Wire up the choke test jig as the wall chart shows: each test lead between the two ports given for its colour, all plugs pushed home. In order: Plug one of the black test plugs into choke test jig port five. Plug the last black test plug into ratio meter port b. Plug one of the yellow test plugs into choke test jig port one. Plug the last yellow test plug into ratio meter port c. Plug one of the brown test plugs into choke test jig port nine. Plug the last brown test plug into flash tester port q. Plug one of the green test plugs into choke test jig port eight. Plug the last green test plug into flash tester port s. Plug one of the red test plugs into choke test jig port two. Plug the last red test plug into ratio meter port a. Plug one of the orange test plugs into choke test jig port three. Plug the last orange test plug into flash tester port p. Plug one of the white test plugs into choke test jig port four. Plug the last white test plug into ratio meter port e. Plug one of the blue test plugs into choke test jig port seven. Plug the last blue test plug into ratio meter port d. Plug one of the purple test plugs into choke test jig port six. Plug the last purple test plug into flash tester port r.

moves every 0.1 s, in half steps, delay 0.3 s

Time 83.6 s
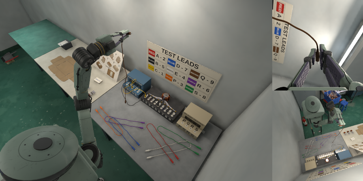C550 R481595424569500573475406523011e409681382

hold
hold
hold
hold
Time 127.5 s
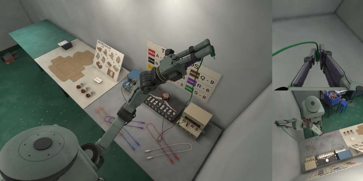C550 R550566345569429484428434482010e477693370

R481596415509484544500
R486600415508484553500
R487602419508482557500
R486608422506480558500e495448465
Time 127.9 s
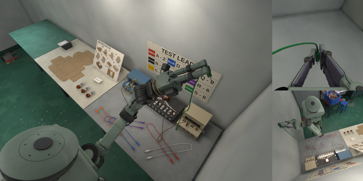C550 R548580334577438486437426477010e479700373

R487614441502478555500e530472450
R490620463500476549500e531486460
R494624502497468536500
R498618539498462522500
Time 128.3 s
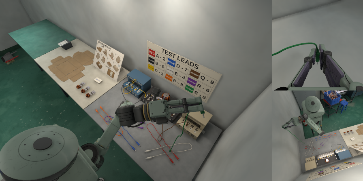C550 R544602316596473496473410467010e475692371

R504608571503460514500
R507594590510460509500
R507588598516460509500e450516552
R507584600522460513500e443512551
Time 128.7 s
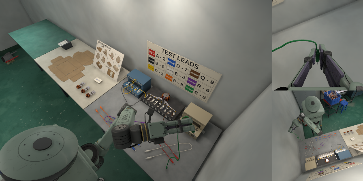C550 R542625314599497515502406465010e477693369

R508584602526462516500
R510586601526464518500
R509586600528466521500
R508588598529468525500
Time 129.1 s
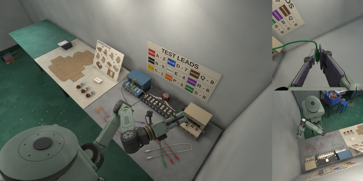C550 R544648335589500546522412459010e468697380

R510590595528472528500
R511594593526476528500
R513594587525480531500e469528525
R514596585525482531500
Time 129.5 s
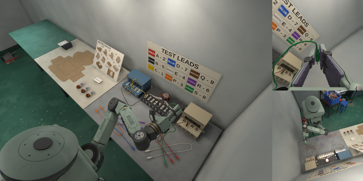C550 R546666357574500567545426450010e458701388

R515598582523484532500
R513598581523486532500
R513602581521486532500
R515602576518488529500
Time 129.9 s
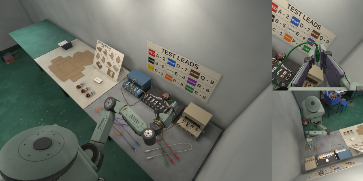C550 R549687377562500578568450446010e450707393

R515606571517490528500
R513612566515492526500
R509618555512494525500e502524506
R505620541511496522500
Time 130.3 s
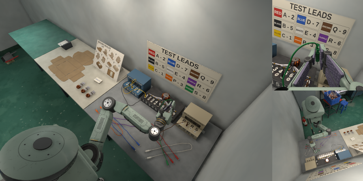C550 R552709394554500584582475448010e446710396

R503614525508498514500
R500608511
R499584503501500502500
R500556500
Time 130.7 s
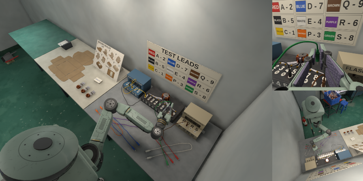C550 R554733406549500587587496451010e447716397

R500528500499500503500
hold
hold
hold
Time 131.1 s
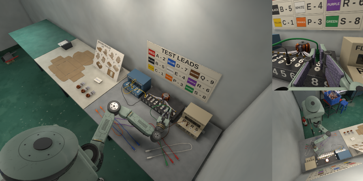C550 R554751407549500587587500451010e449725398

hold
hold
hold
hold
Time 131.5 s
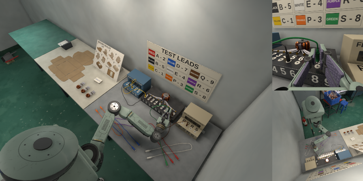C550 R554753407549501587587500451010e449726398

R501504497
R501508497
R500510500
R500510500
R500512500
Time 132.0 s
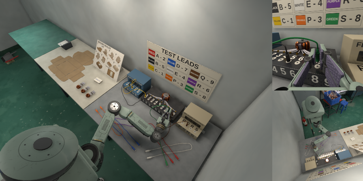C550 R554753407549501587587500451010e450726398

R500512500
R500512500
R500516500
R502518499
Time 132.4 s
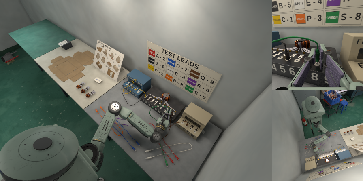C550 R554755407549501587587500451010e450727398

R502518499
R502520499498500501500
R500522500
R502524499
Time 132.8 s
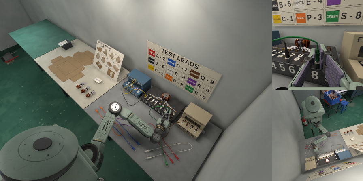C550 R554757407549500587587500451010e451729398

R503526501
hold
hold
hold
